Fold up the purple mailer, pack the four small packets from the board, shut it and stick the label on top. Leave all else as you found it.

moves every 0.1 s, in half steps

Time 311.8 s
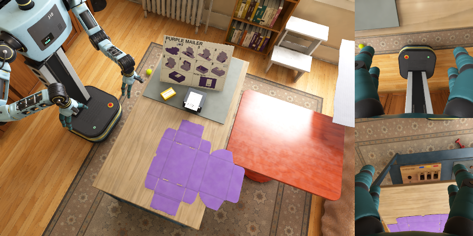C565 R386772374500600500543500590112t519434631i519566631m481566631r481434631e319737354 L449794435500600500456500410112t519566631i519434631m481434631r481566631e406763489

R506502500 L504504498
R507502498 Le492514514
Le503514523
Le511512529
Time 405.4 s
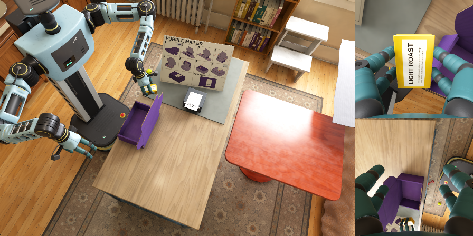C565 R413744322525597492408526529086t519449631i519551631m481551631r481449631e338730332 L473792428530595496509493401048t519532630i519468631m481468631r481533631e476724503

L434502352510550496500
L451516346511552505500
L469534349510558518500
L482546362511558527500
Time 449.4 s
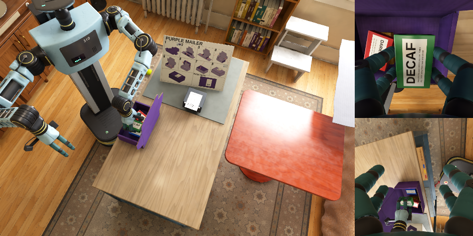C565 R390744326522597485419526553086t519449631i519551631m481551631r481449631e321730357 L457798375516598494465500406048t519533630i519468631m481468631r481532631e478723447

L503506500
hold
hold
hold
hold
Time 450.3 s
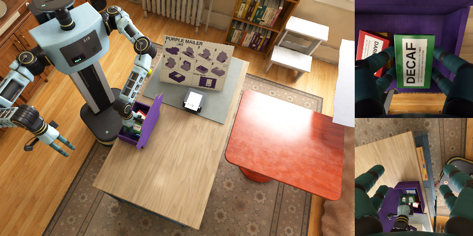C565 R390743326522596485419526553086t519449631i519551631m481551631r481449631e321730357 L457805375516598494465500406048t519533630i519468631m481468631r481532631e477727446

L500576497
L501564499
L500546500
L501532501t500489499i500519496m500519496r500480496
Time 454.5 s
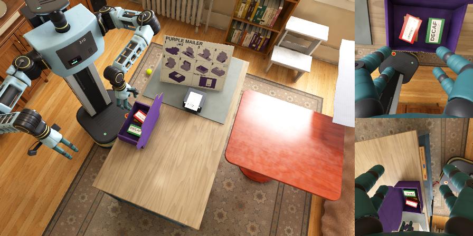C565 R395743322523597487415526546086t519449631i519551631m481551631r481449631e323731347 L451769396517598495473500404064t519540631i519460631m481460631r481540631e479706466

B495452556
B495448562
B495445567
B495441571
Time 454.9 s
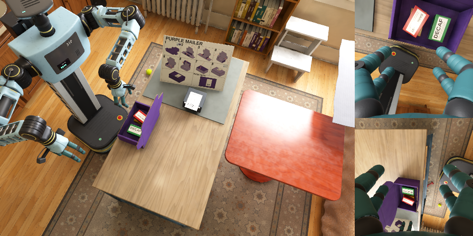C565 R404743316525596491408526530086t519449631i519551631m481551631r481449631e330731325 L446769399518598498491500400064t519540631i519460631m481460631r481540631e461707469

B495439572
B495439572
B494442570
B494445566
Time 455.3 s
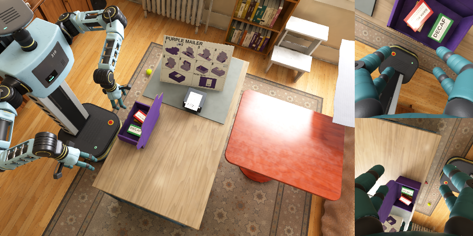C565 R416744307526597496404526513086t519449631i519551631m481551631r481449631e343731303 L441770397518598502509500400064t519540631i519460631m481460631r481540631e440707470

B495449561
B496454555
B496461547
B496468538
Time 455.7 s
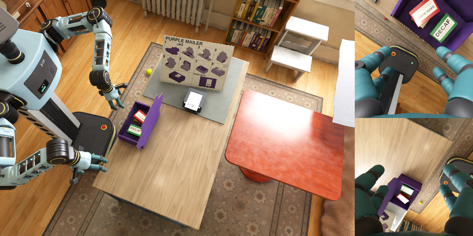C565 R428744303526597501404526494086t519449631i519551631m481551631r481449631e356731287 L437770396517598505528500404064t519540631i519460631m481460631r481540631e423707468

B497477528
B498485518
hold
hold
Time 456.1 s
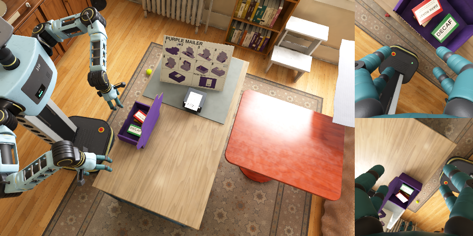C565 R432744303526597502404526488086t519449631i519551631m481551631r481449631e361731282 L435770396517598506534500406064t519540631i519460631m481460631r481540631e418707467

hold
hold
hold
hold
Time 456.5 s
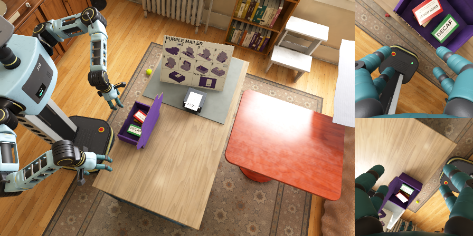C565 R432744303526597502404526488086t519449631i519551631m481551631r481449631e360731282 L435770397517598506534500406064t519540631i519460631m481460631r481540631e418707467

hold
hold
hold
R536528534499512499500t500513500i500488500m500488500r500512500 L549498530489482500500t500488500i500512500m500512500r500488500
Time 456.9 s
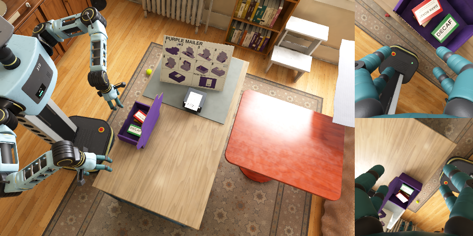C565 R432744303526597502404526489086t519449631i519551631m481551631r481449631e360731282 L435770396517598506534500406064t519540631i519460631m481460631r481540631e418707467

R567552569497526494500 L592492557479464502500
R590572602496538490500t500512500i500488500m500488500r500512500 L629490584470450502500t500488500i500512500m500512500r500488500
R598574621495544487500t500512500i500488500m500488500r500511500 L643488597466446501500t500488500i500512500m500512500r500488500
R599574625497544486500t500512500i500488500m500488500r500512500 L644486598466442498500t500497499i500505499m500504499r500495499
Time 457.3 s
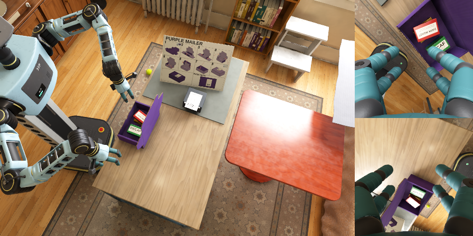C565 R443753316529596495404529504059t519464631i519538631m481538631r481461631e371735287 L451768407515599496554488417038t519526631i519472631m481473631r481528631e417710478

R601572621500544486500t500512500i500488500m500488500r500512500 L642484591467438494500t500488497i500519495m500519495r500481495
R602580611501544487500t500512500i500488500m500488500r500512500 L648488574469434492500t500497500i500505500m500504500r500495500
R600582598504542490500t500505500i500489500m500489500r500512500 L656496554470434488500t500490498i500515496m500515496r500485496
R575566569504530493500t500505500i500495500m500495500r500506500 L663516520477438484500t500501502i500497502m500497502r500504502
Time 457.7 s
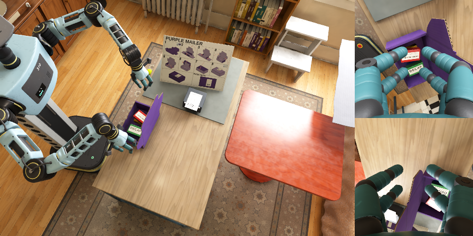C565 R459765334532594488410535527031t519478631i519525631m481525631r481475631e385739300 L474765420522596485578474444018t519518630i519484629m481483629r481516629e417714485

R546540538t500501500 L657532492487444479500t500493498i500511497m500511497r500489497e518510443
Rt500507498i500491497m500491497r500508497 L614530479495460482500t500504502i500493503m500494503r500507503
Rt500501500i500498500m500499500r500502500 L566518480
Rt500506498i500490497m500490497r500510497 Lr500508502
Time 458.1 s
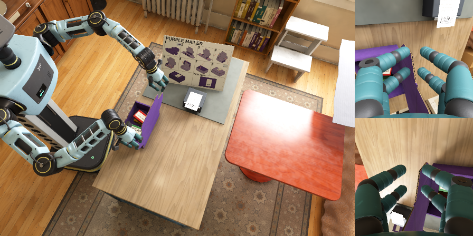C565 R464769338533593486413536534022t519481630i519519630m481519630r481480630e389741304 L493769420532594486587465465014t519516630i519486629m481487629r481514629e420718474

Rt500498501i500502501m500502501r500498501 Li500496501
Rr500498501 Lm500498500
L510504498500500500500
hold
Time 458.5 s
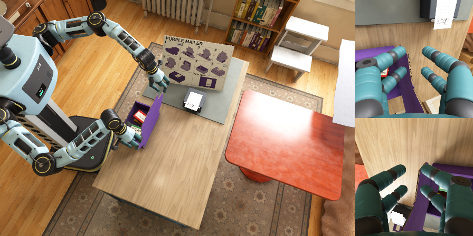C565 R464769339534593486413536534022t519481631i519519631m481519631r481481631e389741304 L494770419535593487587463467023t519520631i519480631m481480631r481520631e420718473

L508502497
hold
R509518508500502500500t500503499i500496499m500496499r500505499 L505518491t500496499i500505499m500504499r500496499
R516548524501502501500t500512496i500482494m500482494r500518493 L501548476t500487496i500519493m500518494r500482494
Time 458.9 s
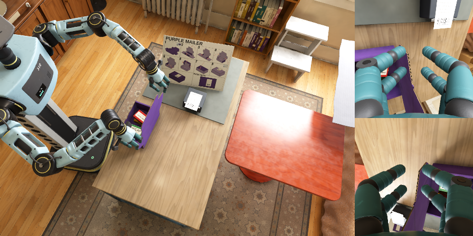C565 R464770339534593486413536534023t519481631i519520631m481520631r481481631e389741304 L494770419535593487587463467023t519519631i519481631m481481631r481520631e420718473

R521572533t500504499i500493498m500494498r500507498 L496574466t500496499i500505498m500505499r500496499
R522582535t500513495i500480491m500480491r500520491 L496582463t500488495i500518492m500518492r500482493
R516568526t500500501i500499501m500499501r500501501 L496568472t500504502i500493503m500494503r500506503
R510544518500500500500t500501500i500499500m500498500r500502500 L501542482
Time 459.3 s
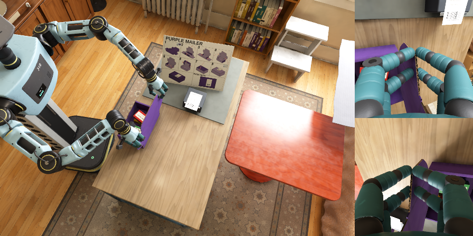C565 R466780343533593486413535535000t519490628i519505626m481506626r481491628e391745308 L493780414535593487587463467000t519510628i519494627m481493627r481509628e421722470

R506526511501506501500i500502502r500504499 L500526489500494503500t500501501i500497502m500498502r500499500
R503514506502518504500t500504499i500497500m500496499r500508497 L503512497502480504500t500487494i500519491m500519491r500480490
R495506509503536506500t500505499i500495499m500494499r500509497 L494504500502462507500t500476487i500534478m500534478r500466478
R489504514506556508500i500494498m500493498r500509497 L486502500502442510500t500499502i500497503m500495502r500506503
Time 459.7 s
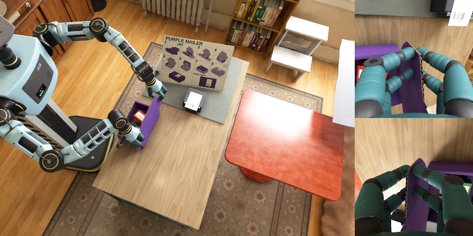C565 R466783345530594485416534542000t519489629i519506628m481508628r481492628e392746310 L491783413534594490590465475000t519509628i519495627m481493628r481507628e421723469

R484504520510576510500t500505498i500493497m500491497r500510496 L479500499500424514500t500496499i500505498m500508497r500492497
R481506526514592511500t500506497i500493496m500490495r500511495 L473502496496406518500t500486493i500519489m500522487r500478487
R482506530519602509500t500507497i500492496m500489495e513504527 L470504491492396520500t500477485i500532476m500535475r500466475
R485506536523608505500t500508496i500492496m500488494r500512494e510504521 L470504485486390520500i500530477r500469476
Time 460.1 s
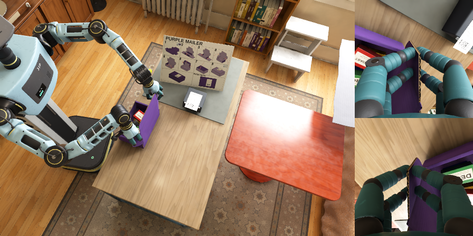C565 R462783347519596481437527573000t519489629i519504627m481507628r481493629e395747315 L487783414529596502595471512000t519509629i519495628m481493629r481507628e421722464

R488506538526610502500t500509496i500491496m500487494r500514493 L471504481481388520500i500528478
R493508540530610498500i500490495m500486493r500515492 L473504477476388519500i500528479m500532476r500469476
R497508538531608494500t500510496i500489494m500485492r500516491 L475504474471390516500
R501508537532604489500i500487493m500484491r500517490 L479506472468394514500e499476530
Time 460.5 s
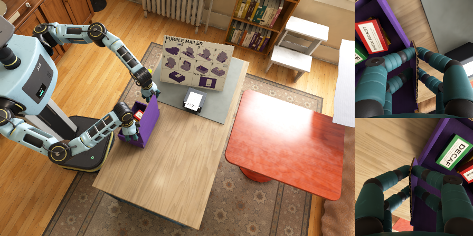C565 R459784354508599488497512599000t519490629i519504627m481507628r481493629e396749320 L480784411515599504567487573000t519508628i519496627m481494628r481506628e421722460

R502508532532590486500t500511495i500486492m500483491r500518490 L484506474465408511500e498480551
R501508525531568482500i500485491m500482490r500519489 L487506482465430508500e496480571
R493514519528544474500t500512494i500484490m500481489r500520488 L486510492460456498500e493478601
R482520516520520461500i500483490m500480488r500521487 L477518503459480485500e484480631
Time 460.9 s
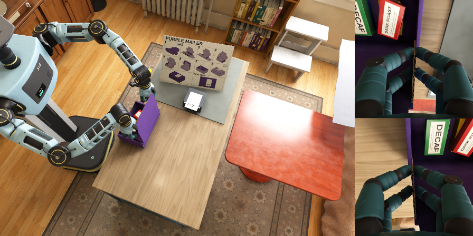C565 R458784358513599499536497593000t519491628i519505627m481506628r481493628e393754318 L477785408511599493532503595000t519508628i519495628m481494629r481506628e421722466

R471530513516504449500t500513494i500482489m500479487r500522487 L469528512454496470500e470486656
R462538514513492437500t500513494i500480488m500477486r500523487 L462536519449508460500e456504668
R458546512504484435500t500514493i500479486m500476484r500523485 L461544521454516453500t500481488i500530477m500533474r500470477e446512658
R456550511491480437500i500478485m500474483r500523485 L461548521465520447500
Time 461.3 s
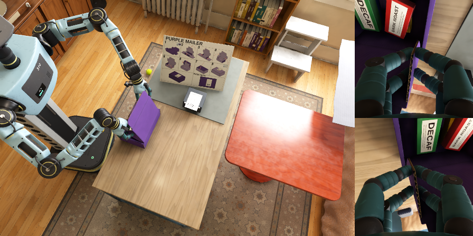C565 R454788360540591506536479591000t519492628i519505628m481507629r481494628e380763306 L472789410528591471531520593000t519507628i519495628m481493629r481505627e417723488

R463544509486484451500t500515492i500477484m500473481r500524484 L466540515478518454500t500481489m500534473r500471479
R478530506488490469500i500476483m500472480r500524484 L479526508487512471500
Rt500516492i500475482m500471479r500525483
Ri500474481m500470478r500526482
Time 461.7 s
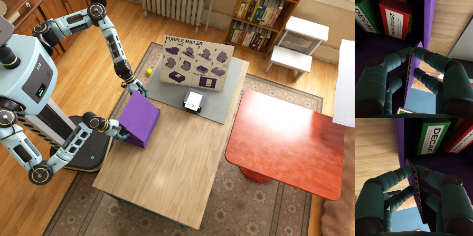C565 R449793361562578504522477595000t519492628i519505628m481507629r481494628e371767301 L467794412545578457544523587000t519507627i519494628m481493629r481505627e412726498

R503506503501498499500t500517491i500473480m500469477r500527481 L504506498
Ri500472479m500469476r500528480 L504504498500502500500
Rt500518490i500471478m500468475r500529479 L504504498
Ri500470477m500467474 Lt500486493i500525483m500527481r500477485
L506504500t500495498i500509495m500510495r500492496
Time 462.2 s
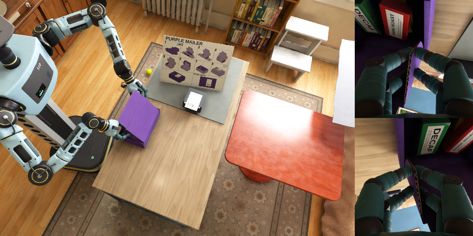C565 R449794361563578504522477595000t519492628i519505628m481507629r481494628e371767300 L467794412546577456544523587000t519507627i519494628m481493629r481505627e412726498

L507504501503500500500t500501500i500499500m500499500r500501500
L507502501504502498500t500503500i500497500m500497500r500503500
L506498503t500505500i500496500m500495500r500504500
L497486506507506498500t500503500
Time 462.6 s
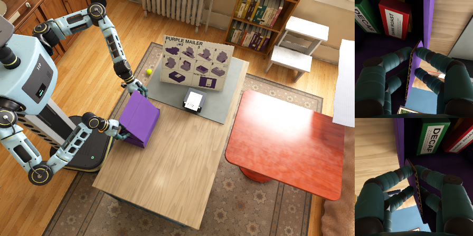C565 R449794361563578504522477595000t518492627i519505628m481507629r481494628e371767300 L467794412546578457545522587004t519511628i519491629m481490629r481509628e412726498

Ri500470476m500467472 L485472510507508498500t500502500
L467448518507510498500m500499500e466464545
L451428522507514493500t500501501i500496501m500496500r500503501e451454561
L440424523506538470500t500503502i500494501m500495501r500505502
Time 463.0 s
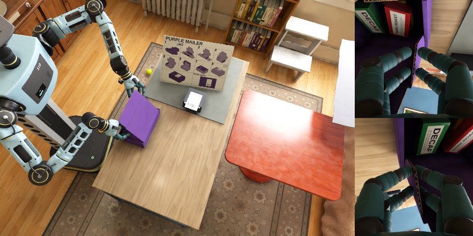C565 R449794361563578505522477595000t518492627i519505628m481507629r481495628e371767300 L462786415545578457550518585008t519513628i519489629m481487630r481511628e409722502

L434432520506566445500t500504502i500493502m500495501r500507503
L438438513505586436500t500504502m500496501
R503504500 L444438507504596440500t500503501r500504502
L455438498503596448500t500502501i500498501
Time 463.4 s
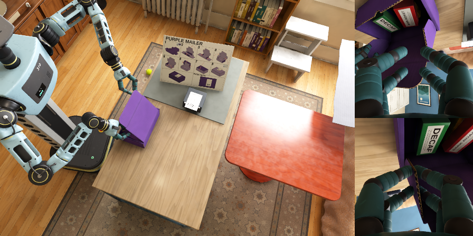C565 R448794362563578505522477595000t518492627i519505628m481507629r481495628e371767300 L451775417547566441581495559019t519517631i519482631m481482631r481517631e398720515

L472440492497588453500r500502500
L488444486492578456500t500501500r500501500
L498448484486572459500
Rt500517491m500466471 L504452476483570457500
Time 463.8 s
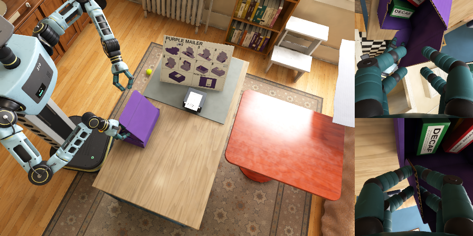C565 R448794362563578505521477595000t518492627i519505628m481507629r481495628e371767300 L446765415530555422595474518021t519519631i519481631m481481631r481519631e393722519

L516454460480576443500
L522464439480578428500i500503499m500501500r500499500
L516492419480568420500t500492498i500514495m500512496r500487496
L508518414481550421500t500496500i500504500m500504500r500496500
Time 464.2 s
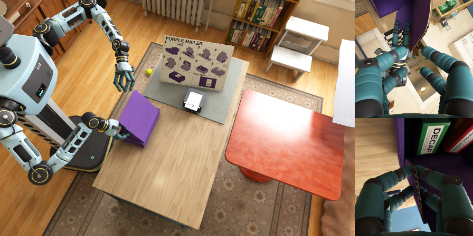C565 R448794362563578504522477595000t518492628i519505628m481507629r481495628e371767300 L447759408513543410584448487020t519519631i519482631m481482631r481518631e399730515

L510540432483528437500
L519546460488514455500t500497499i500504499m500504499r500495499
L525546480489504471500t500501501i500499501m500498501r500501501
L524540489491500478500t500497501i500503501m500502501r500497501
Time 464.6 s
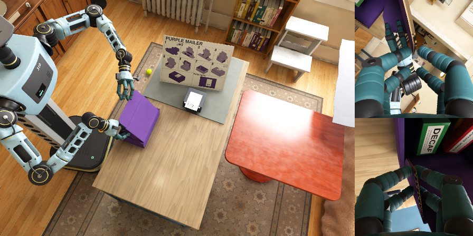C565 R448794362563578505521477595000t518492628i519505628m481507629r481495628e371767300 L448763398509531405559422480008t519513630i519489630m481488630r481512630e403739510

L517528494492498482500i500502501r500498501
L511520497494498480500t500496501i500503501m500503501r500497501
Rt500517492i500470475m500465470r500528480 L507512498494500480500t500495500i500505500m500504500r500495500
L504510498494500480500t500494500i500500501m500505500r500495500
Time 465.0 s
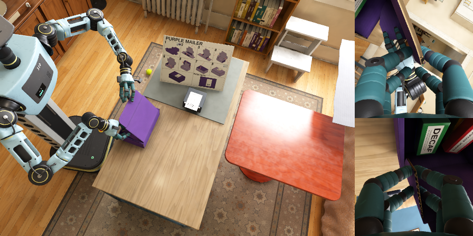C565 R448794361563578505522477595000t518492628i519505628m481507629r481495628e371767300 L450767397513525404548414483003t519510632i519491631m481490631r481509631e402744509

Lt499494500i500499500m500505500r500495500
L504506498t499499499m500505500
Lt500492496i500513494m500510495r500490495
L506506497499500499500t500483490i500529483m500524485r500475484
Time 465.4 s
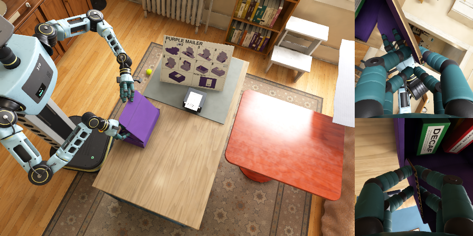C565 R448794362563578504522477595000t518492628i519505628m481507629r481494628e371767300 L450767397514523404543411485002t518508632i519489632m481493632r481506632e401746509

Lt500474483i500540471m500535472r500464471
L506504500t500473482i500540469m500536470r500463469
hold
Rt500515493i500472478m500467473r500526483 Li500538470m500535471
R506504500500498500500t500507497i500486492m500483490r500512494
